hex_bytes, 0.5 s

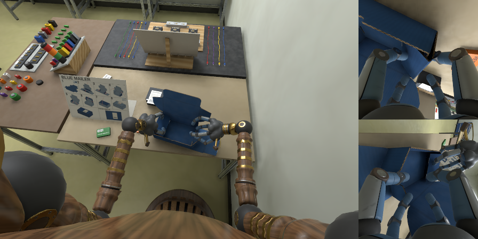R 98 912 447, -82 53 21, -22 -64 74, 65, tips 0 -43 177, 42 0 177, 0 42 177, -37 3 176. L -141 936 505, 32 82 47, -59 56 -58, 76, tips 0 48 179, 47 0 179, 0 -48 179, -47 0 179. Base. Camera 1019, 0 87 50, 100 0 0

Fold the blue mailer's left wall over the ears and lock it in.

7FF7EE8097DC7C47A7A218007F280581F80081380080F80A7F37FC8028CE8487BA7ED79B7749DE800800800800800800800800800800800800800800800
